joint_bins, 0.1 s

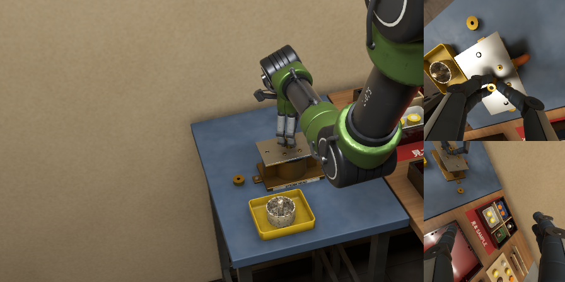R joints -26 19 100 20 -114 28, 584 69 311, 58 33 -75, 81 -11 58, 126, tips 0 -75 146, 12 74 147, -12 74 147. L joints 20 17 73 21 -64 139, 582 379 108, -12 4 -99, 95 -27 -13, 4, tips 0 11 145, 12 -11 147, -12 -9 146. Torso joints 833. Base. Camera -458 371 965, 76 15 -63, 10 -99 -11

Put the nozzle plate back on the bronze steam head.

128 128 128 128 128 128 255 128 128 128 128 128 128 128 128 128 128 128 126 128 129 127 0 128 128 128 128 128 128 128 128 128 128 128 128 128
